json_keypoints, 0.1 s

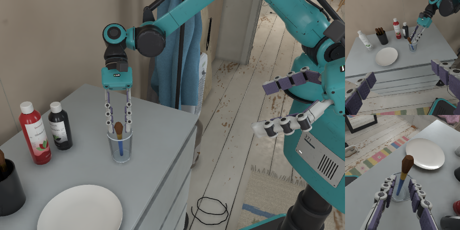R 685 -212 1112, 17 70 -69, 97 -24 0, 31. L 502 94 1337, 57 -58 -58, -69 -72 4, 116. Camera 809 409 1618, -33 -73 -60, -92 38 5
{"right": {"points": [664.0, -296.3, 1195.3, 660.3, -206.1, 1112.3, 709.6, -218.3, 1112.3]}, "left": {"points": [433.2, 163.6, 1407.2, 454.5, 45.2, 1339.8, 548.6, 143.2, 1334.6]}}

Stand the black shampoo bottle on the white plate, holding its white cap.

{"right": {"points": [663.1, -301.2, 1199.4, 659.4, -211.0, 1116.3, 708.7, -223.3, 1116.4]}, "left": {"points": [433.3, 163.5, 1407.1, 454.6, 45.0, 1339.8, 548.8, 143.0, 1334.5]}}
